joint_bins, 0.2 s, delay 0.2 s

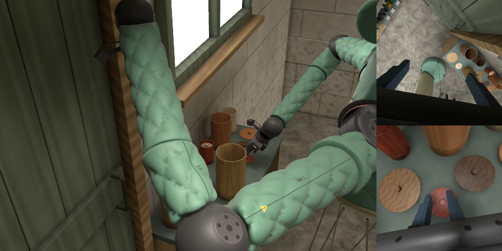R joints 60 63 -106 125 13 -60 91, 585 -290 46, 56 0 -83, 0 -100 0, 28. L joints 123 74 -88 115 -66 115 -99, 564 458 718, 0 0 -100, 58 -81 0, 110. Torso joints 770. Camera 23 1156 1220, 43 -71 -55, -87 -49 -4

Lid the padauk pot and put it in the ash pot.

128 128 128 128 128 128 128 64 128 128 128 128 128 128 128 255 128
